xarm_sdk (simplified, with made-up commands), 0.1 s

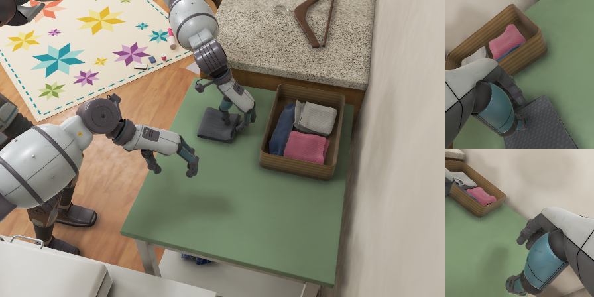R 707 -197 177, 17 3 -98, 98 14 17, 70, tips 21 13 153, 30 103 155, 5 103 155. L 801 125 41, -16 1 -99, -99 4 16, 21, tips 21 -38 153, 30 -79 155, 6 -79 154. Camera 1004 -855 1079, -16 63 -76, 97 23 -1
right.set_servo_cartesian([707.3, -197.4, 177.0, 169.9, -0.4, 98.0])
right.set_gripper_position(498)
right.move_thumb(21.0, 12.8, 153.3)
right.move_index(30.3, 102.5, 154.5)
right.move_middle(5.3, 103.2, 154.6)
left.set_servo_cartesian([801.4, 125.3, 40.9, 171.1, 0.2, -92.5])
left.set_gripper_position(148)
left.move_thumb(21.0, -37.6, 153.2)
left.move_index(29.9, -78.8, 154.7)
left.move_middle(6.1, -78.6, 154.5)

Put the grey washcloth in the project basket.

right.set_servo_cartesian([707.3, -197.3, 177.2, 169.9, -0.4, 97.8])
right.set_gripper_position(501)
right.move_thumb(21.1, 12.8, 153.3)
right.move_index(30.2, 102.8, 154.5)
right.move_middle(5.3, 103.4, 154.7)
left.set_servo_cartesian([805.5, 124.9, 45.5, 175.4, -0.2, -92.5])
left.set_gripper_position(189)
left.move_thumb(21.1, -35.6, 153.2)
left.move_index(29.9, -81.1, 154.7)
left.move_middle(6.1, -80.1, 154.5)
